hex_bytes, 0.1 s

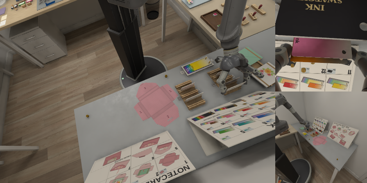R 424 666 306, 26 72 -65, 93 0 37, 106, tips 0 -69 176, 30 120 161, 0 61 178, -30 121 160. Base. Camera 1516, -14 90 41, 99 16 0

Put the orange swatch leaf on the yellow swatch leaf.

7918067997F386480A6718008008008007E68158008008008007EE80E800800800
